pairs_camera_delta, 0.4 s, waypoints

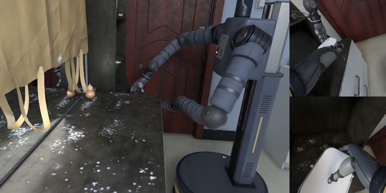R -53 2 1468, -5 98 -21, -81 8 58, 96, tips 15 -12 123, 21 105 124, 4 107 125, -12 106 122, -28 104 102. L 119 120 1335, -20 78 59, 44 61 -66, 18, tips 69 -87 86, 30 -116 117, 5 -124 124, -19 -117 118, -43 -98 103. Camera 621, 6 -94 -34

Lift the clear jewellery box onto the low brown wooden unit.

R: position x=-2 y=+51 z=+12 rotation rx=-1.0 ry=-0.7 rz=-0.8 grip=-8 thumb thumb_x=+0 thumb_y=+0 thumb_z=+0 index index_x=-1 index_y=-15 index_z=+3 middle middle_x=+0 middle_y=-13 middle_z=+1 ring ring_x=+0 ring_y=-4 ring_z=+1 little little_x=+0 little_y=+0 little_z=+0 | L: position x=-13 y=+40 z=+21 rotation rx=+0.3 ry=-0.9 rz=+0.2 grip=+8 thumb thumb_x=+0 thumb_y=+0 thumb_z=+0 index index_x=+0 index_y=+0 index_z=+1 middle middle_x=-4 middle_y=-15 middle_z=-9 ring ring_x=-3 ring_y=-8 ring_z=-4 little little_x=+0 little_y=+0 little_z=+0
